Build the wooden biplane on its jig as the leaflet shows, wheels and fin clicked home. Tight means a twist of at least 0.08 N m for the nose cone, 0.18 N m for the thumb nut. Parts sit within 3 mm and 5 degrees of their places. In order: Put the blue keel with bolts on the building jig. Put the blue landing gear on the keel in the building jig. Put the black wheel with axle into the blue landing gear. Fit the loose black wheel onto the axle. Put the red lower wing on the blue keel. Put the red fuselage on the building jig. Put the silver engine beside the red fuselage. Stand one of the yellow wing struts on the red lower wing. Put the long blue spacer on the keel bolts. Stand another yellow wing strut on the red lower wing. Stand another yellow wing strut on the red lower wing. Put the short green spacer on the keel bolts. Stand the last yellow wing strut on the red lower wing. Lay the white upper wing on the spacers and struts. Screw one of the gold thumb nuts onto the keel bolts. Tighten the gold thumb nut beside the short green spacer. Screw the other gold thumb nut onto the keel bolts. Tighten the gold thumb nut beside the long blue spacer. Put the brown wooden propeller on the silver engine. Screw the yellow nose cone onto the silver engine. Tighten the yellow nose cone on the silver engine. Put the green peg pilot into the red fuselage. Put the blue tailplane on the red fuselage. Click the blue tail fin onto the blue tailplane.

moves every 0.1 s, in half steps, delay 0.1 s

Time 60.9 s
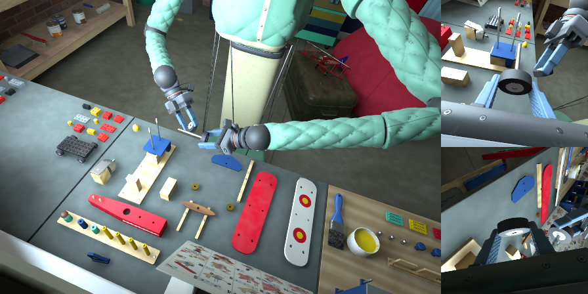C552 R485686424549566443566429476050e427669577 L497675401419549531536500593050e655596370

R430498535518526477500 L489614494e484610544
R432500534518526477500 L489604494e483598542
R434502529520528476500 L480582500e473576527
R440504522518526477500 L466548508e457546506
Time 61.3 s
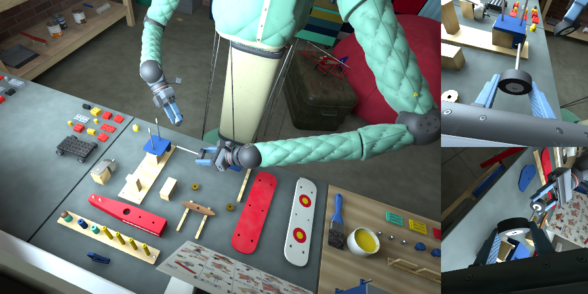C552 R469686432549565442545424453050e426663587 L494701399419550531535499594050e653617379

R440510513518526477500 L465522509e458520494
R440514507519526479500 Le476508495
R438520499521526478500
R439526490520526476500
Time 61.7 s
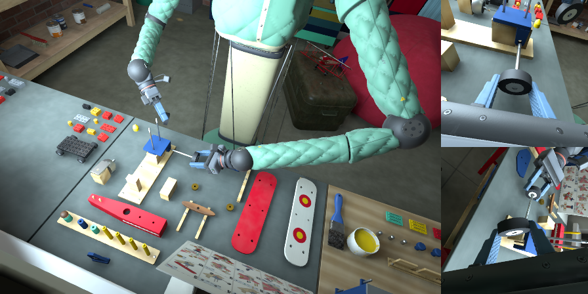C552 R458688434549565442525426438050e427661592 L489706400419550530535500594050e646623379

R441528480518526477500
R443532470519526479500
R447536464519524479500
R449538463518526477500
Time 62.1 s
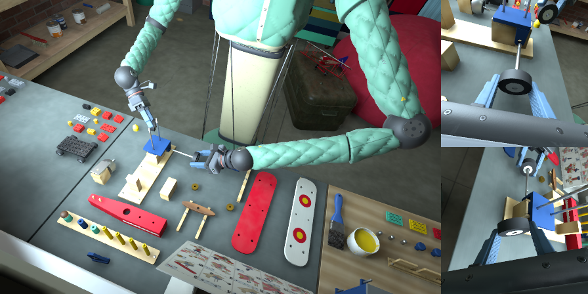C552 R444695430550565442497435424050e428664588 L489706400419550530535500594050e646622379

R454534465519526479500
R460530469519524479500
R481522471515518485500
R507516471507512491500
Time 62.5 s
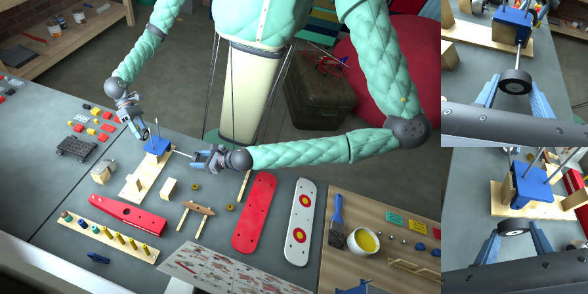C552 R434703422550564442474448419050e429669580 L489706400419550530535500594050e646622379

R519508479
R513502490500502500500
hold
hold
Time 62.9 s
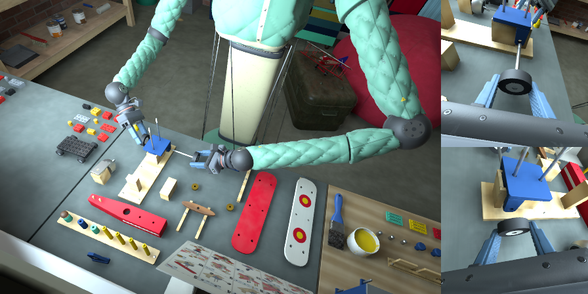C552 R436705418550564442470450419050e432672575 L489706400419550531535500594050e646622379

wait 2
R501498502
R503498501 L502496499
hold
L502496499
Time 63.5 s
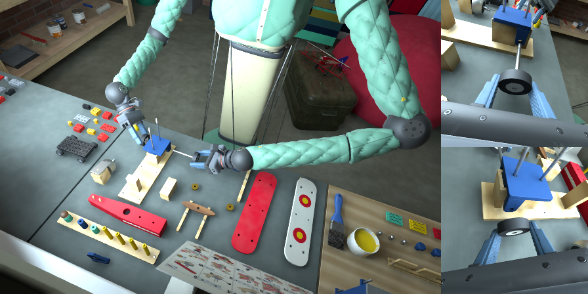C552 R436705419550564442470450419050e432672575 L489706400419550530535500594050e647622379

hold
hold
L497498503
L492498506
R501498502 L490498507
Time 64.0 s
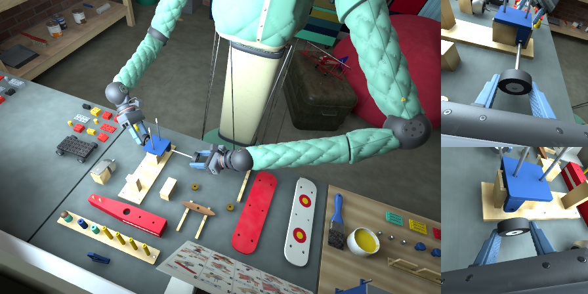C552 R437705419550564442470450419050e432672575 L489706400419550531535500594050e646622379

L491496504
L493496503
L493496503
hold
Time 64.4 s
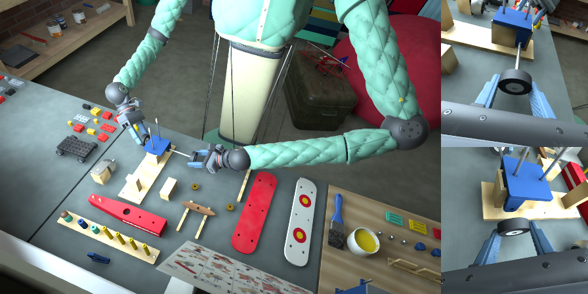C552 R437705419550564442470450419050e432672575 L487706401419550531535500594050e644622378

hold
hold
L484496509
L465496515
L454496520
